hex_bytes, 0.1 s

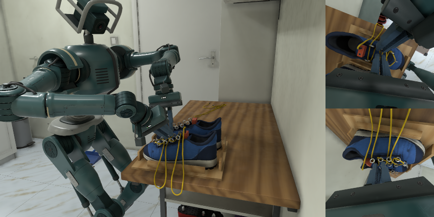R 7 308 792, 56 64 52, -82 53 23, 10. L 14 300 825, 11 95 -29, -97 16 16, 4. Base. Camera 435, -1 27 96, 100 3 0

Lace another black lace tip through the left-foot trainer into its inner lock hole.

8177EE7F97BF80F82DC7D8027E57F8814801823FFB800800800
